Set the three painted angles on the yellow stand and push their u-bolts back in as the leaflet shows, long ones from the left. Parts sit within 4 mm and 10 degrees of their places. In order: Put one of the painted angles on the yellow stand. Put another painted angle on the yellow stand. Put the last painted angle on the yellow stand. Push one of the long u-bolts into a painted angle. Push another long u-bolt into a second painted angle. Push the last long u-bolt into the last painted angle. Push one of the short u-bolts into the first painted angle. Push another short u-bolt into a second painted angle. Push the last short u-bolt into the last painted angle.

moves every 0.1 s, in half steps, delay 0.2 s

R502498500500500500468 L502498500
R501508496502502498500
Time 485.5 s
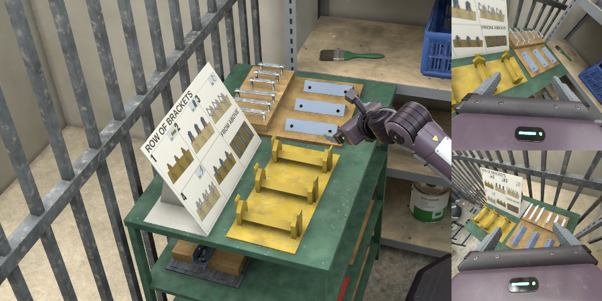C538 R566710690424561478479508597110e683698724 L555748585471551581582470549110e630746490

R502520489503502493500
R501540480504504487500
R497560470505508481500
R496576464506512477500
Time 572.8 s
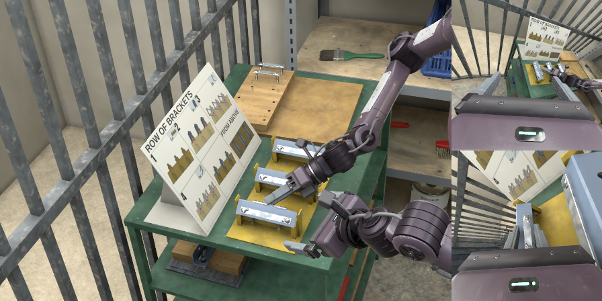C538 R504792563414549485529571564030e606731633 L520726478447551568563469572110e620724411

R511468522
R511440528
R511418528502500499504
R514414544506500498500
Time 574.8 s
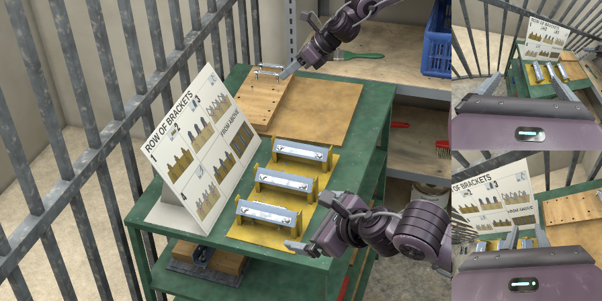C538 R522743642428568513535520592034e642682657 L520726478447551568563470572110e620724411

R520460588519500492500
R515470566513500494500
R511480543510500497500
R507490520
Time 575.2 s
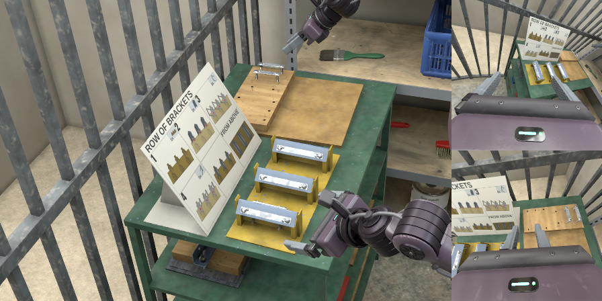C538 R526735662432570522534504594034e648678656 L520726478447551568563470572110e620724411

hold
hold
hold
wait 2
R502498496
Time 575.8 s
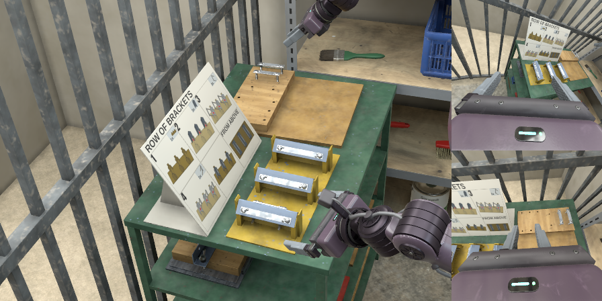C538 R527733667432570525535500594034e649677655 L520726478447551568563470572110e619724411

hold
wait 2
R503502497 L502504499
R503514497e498522501 L502514499e499514498
R503530500e498538501 L503530497e499532498
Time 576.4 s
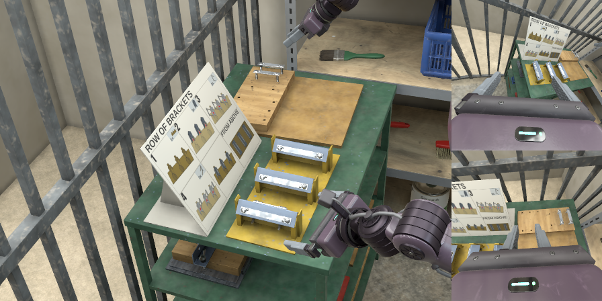C538 R527733666432570525535500594034e649677655 L520726478447551568563470572110e619724411

R500542500e497544500 L504544499e500542500
R502554499e497544500 L503552500e503544503
R502544499e498542501 L502546499e500542500
R502540499e498542501 L502540499e499542498
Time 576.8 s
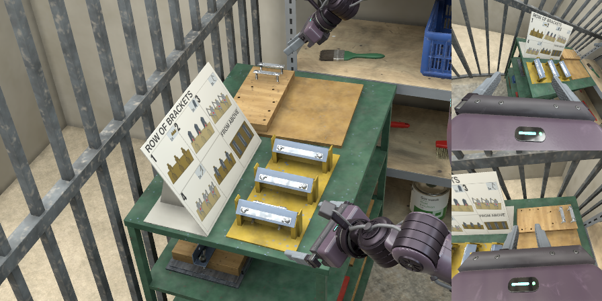C538 R527741666432570524534500594034e648684655 L520734478447551568563470572110e620730412

R503538497e498544501 L503538497e496540498
R503538497e498544501 L503540497e497540500
R502534499e498540501 L502534499e496538498
R502522499e498536501 L502522499e490532495
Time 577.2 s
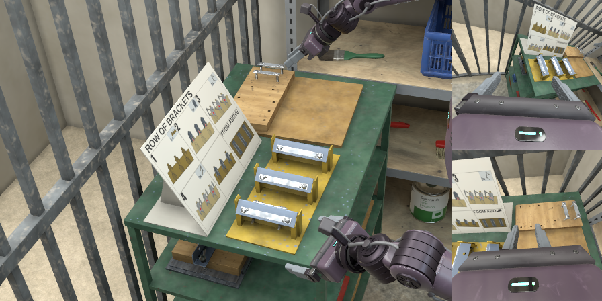C538 R527751666432569524535500594034e648693655 L520744478447551568563470572110e620739412

hold
hold
hold
hold
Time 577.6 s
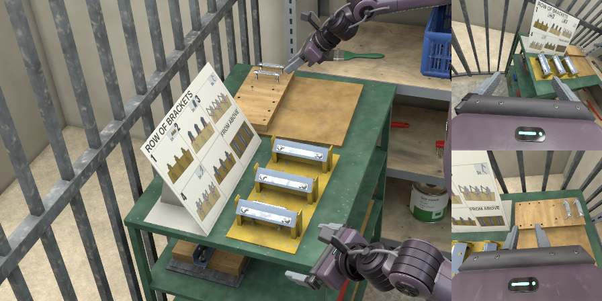C538 R527755666432569525535500594034e649700655 L520748478447551568563470572110e619746411

hold
R499508514
R496518530
R492530549
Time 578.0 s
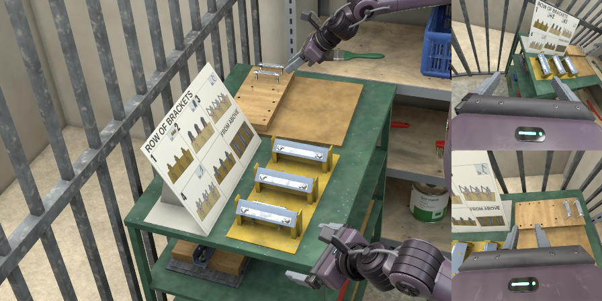C538 R527755666432569524534500594034e649699655 L520748478447551568563470572110e620745411

R486540567
R484546577
R484550582
R484548582503502500500
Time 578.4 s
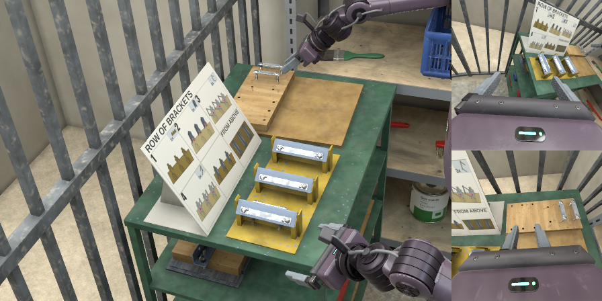C538 R525761677433570524534500594034e646701656 L520748478447551568563470572110e620745411

R484548582
R484544585
R484540585
R484532582
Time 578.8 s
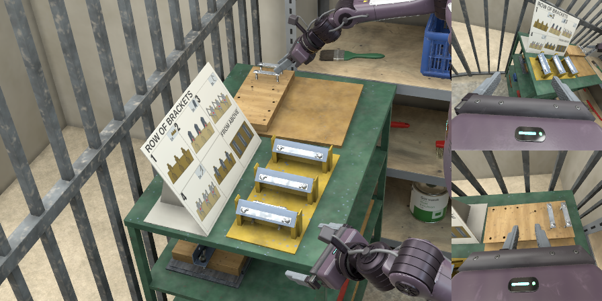C538 R520774698433570525535500594034e638707657 L520748478447551568563470572110e620746412

R485526578
R488516560
R493506538
R497498515
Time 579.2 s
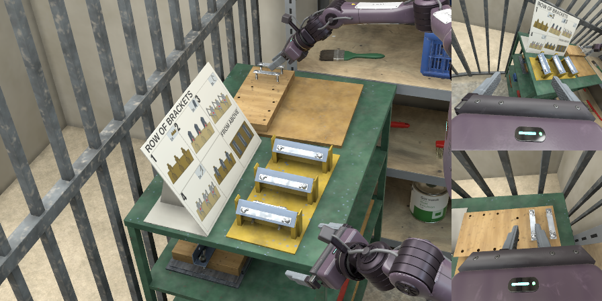C538 R516782716433570525535500594034e625715656 L520748478447551568562470572110e620746412

hold
R502496499
hold
R500498497
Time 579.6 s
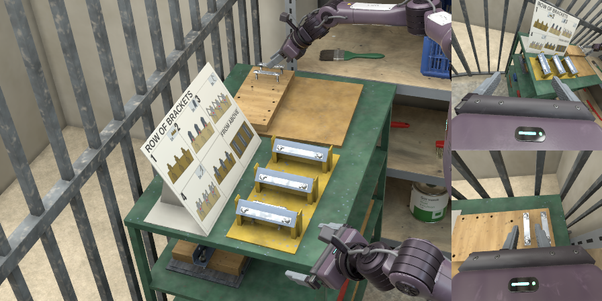C538 R515782719433570525535500594034e620717655 L520748478447551568563470572110e620746412

hold
hold
hold
R500496497
R500496497
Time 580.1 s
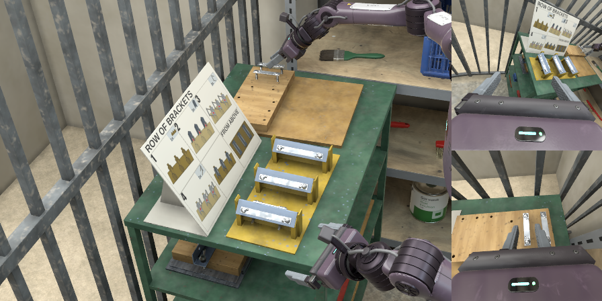C538 R515782719433570526535499594034e620717655 L520748478447551568563470572110e620746412

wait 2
R497504500
R490514501
R483524502
R480530504
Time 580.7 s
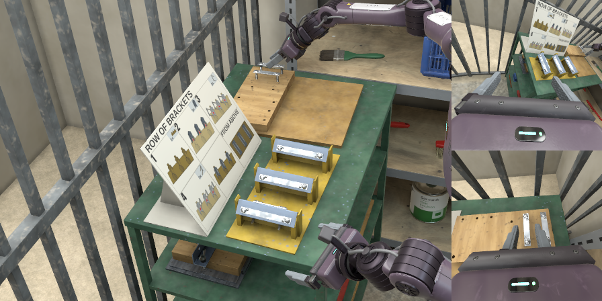C538 R515783720433570526535499594034e619717655 L520748478447551568563470572110e620746412

R484528503
R493520501
R500508500
hold
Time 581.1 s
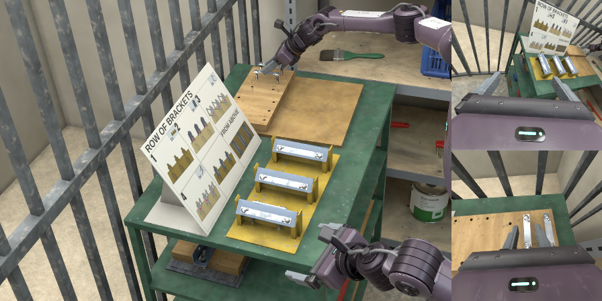C538 R510789721433570525535500594034e611721653 L520748478447551568562470572110e620746412

hold
R502498496500502500466
hold
R502496499500500500500
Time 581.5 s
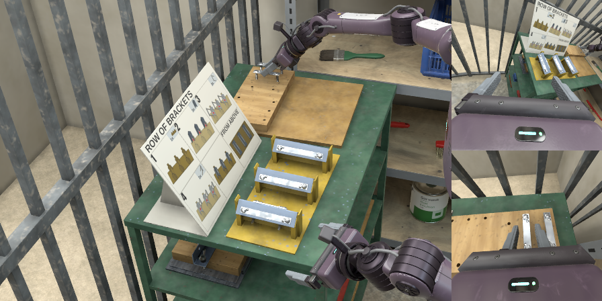C538 R510791721433570526535500594034e609721652 L520748478447551568563470572110e620746412

hold
hold
R502498496
hold
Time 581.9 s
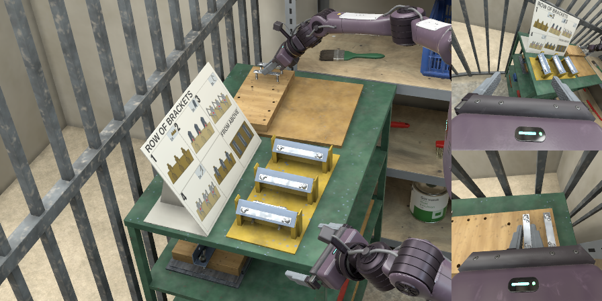C538 R510791721433570526536500593016e609721652 L520748478447551568563470572110e620746412

hold
R503480497
R502460496
R502438496
R503424492498500501500
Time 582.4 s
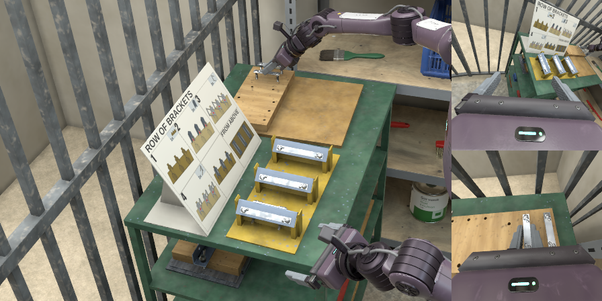C538 R510790721433570526536499593015e610721652 L520748478447551568563470572110e620746412

R506420476496500501500
R508428457493500504500
R508450430487500506500
R513474407482500507500
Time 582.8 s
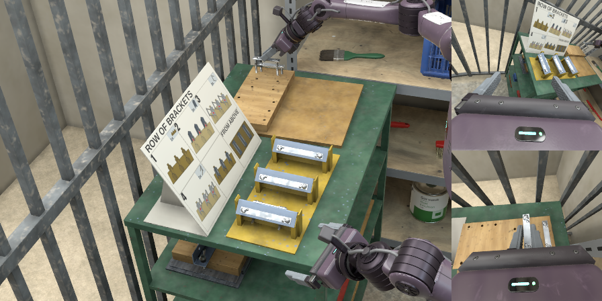C538 R510775719433570525536501593015e616715655 L520748478447551568563470572110e620746412

R514488396481500508500
R513496392481502508500
R513498389481502508500
R513498389481500508500
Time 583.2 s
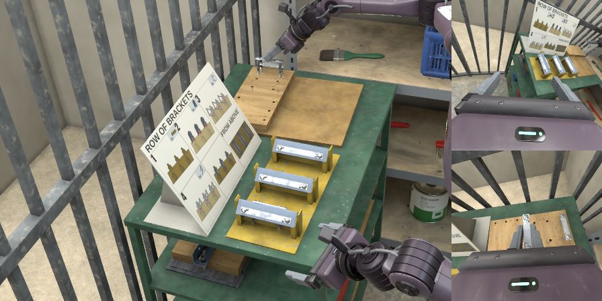C538 R513768701429569517536514592015e630711657 L520748478447551568563470572110e620746412

R514498390481500508500
R514500390480500507500
R515500392480500507500
R514500393479502510500
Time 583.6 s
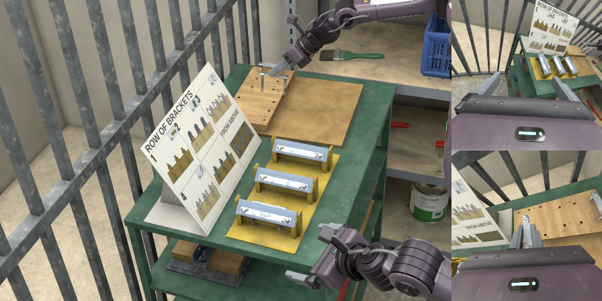C538 R515768677425566509536529589015e640706657 L520748478447551568563470572110e620746412

R513498392479502510500
R513498392481500508500
R515498392481500508500
R514498393481500508500
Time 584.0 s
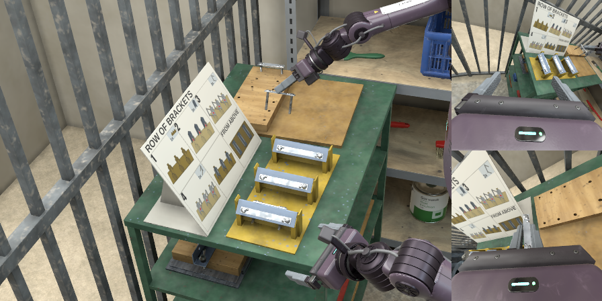C538 R518768653421562500535545582015e645702656 L520748478447551568563470572110e620746412

R514498393481500508500
R514498393481502508500
R514502393481502508500
R512510400482500507500
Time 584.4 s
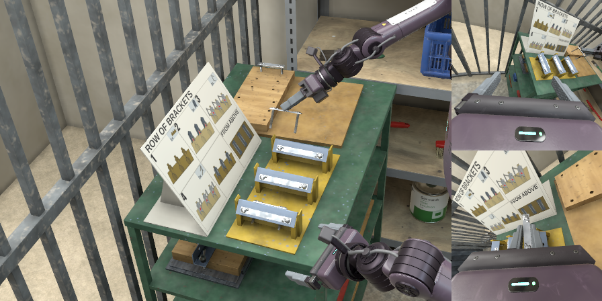C538 R520768633418557493533556576015e646701656 L520748478447551568563470572110e620745411

R509532421485500505500
R506550445490500503500
R504550470
R502538487498500501500e479522500
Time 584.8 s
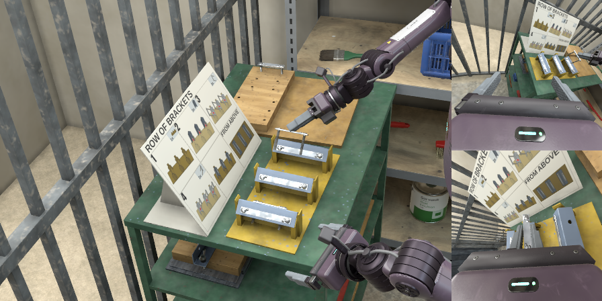C538 R522771609415551486530569566015e642707657 L520748478447551568563470572110e620745411

R503520495
R502504499
hold
hold
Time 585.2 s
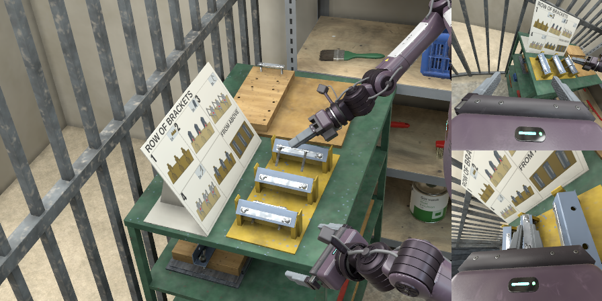C538 R522780604414549485529571564015e638712657 L520748478447551568563470572110e620746411

hold
hold
R501498502
hold
hold
R503500500
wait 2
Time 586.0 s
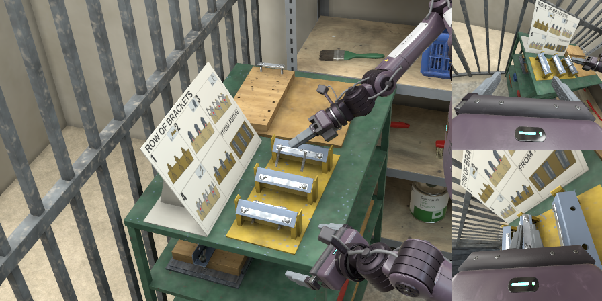C538 R522780605415550485529571565015e638712657 L520748478447551568563470572110e620746411

R499506493
R495516485
R492524478
R491526474
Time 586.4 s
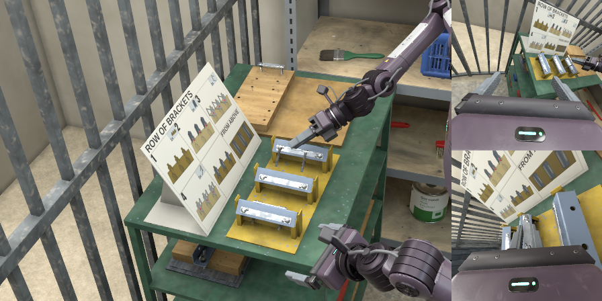C538 R522781605415550485529571565015e637713657 L520748478447551568563470572110e620746411

R488532468
R487534466
R491530471
R493520480500502500515
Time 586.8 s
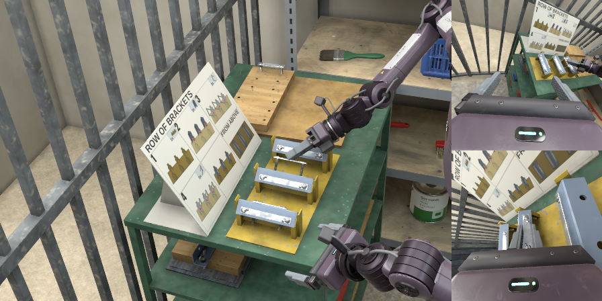C538 R520787599415550485529571565015e631720656 L520748478447551568563470572110e620746411

R498510489
hold
hold
hold
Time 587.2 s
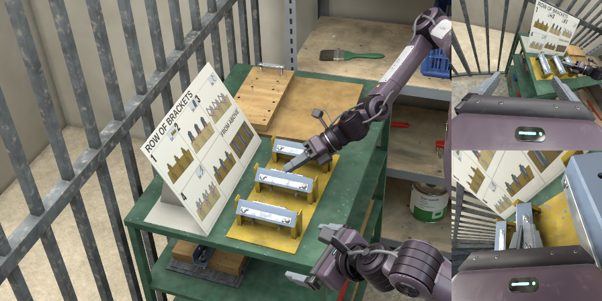C538 R518792594414550485530571564015e627726654 L520748478447551568562470572110e620746412

hold
hold
hold
R508486512
R511468522
